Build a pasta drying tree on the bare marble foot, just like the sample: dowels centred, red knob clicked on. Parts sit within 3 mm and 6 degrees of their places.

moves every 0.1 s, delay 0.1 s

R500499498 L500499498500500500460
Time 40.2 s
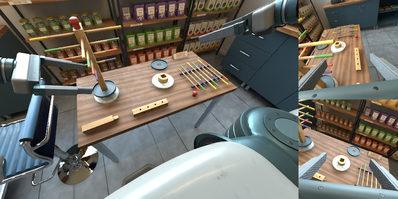C551 R562544370456556570581492558128e657539279 L444569335575551543547505412128e369602262

L496491498500500500460
L491479499499499501460
L486462502498498502500
L485449507497496503500
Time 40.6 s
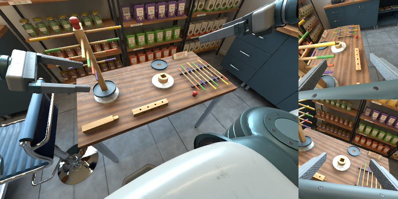C551 R562544369456556570581492558128e657539279 L442565335575551543547504412128e368600262

L492443516497495503500
L503444526496495504460
L515451536496495505460
L523459542495496507460e525443550
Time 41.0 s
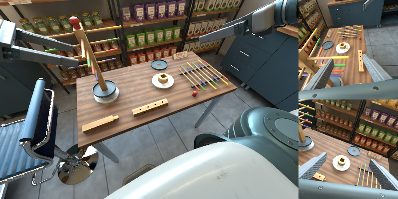C551 R562544369456556570581492558128e657539279 L440547342570556544551502414070e366582272

L530468546494496508475
L534476548493497509500
L537484548492497510500
L538491548493497511500
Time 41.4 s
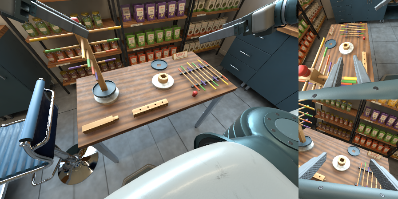C551 R562544369456556570581492558128e657539278 L451537357563566541554500416030e375563289

L535496543494497510500
L529499535495497508500
L519500523497498505500
R498498498 L509501511
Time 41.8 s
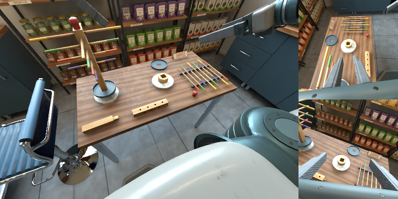C551 R562544369456556570581492558128e657539278 L462535372554576536556499417030e389547300

L502500503
hold
hold
hold
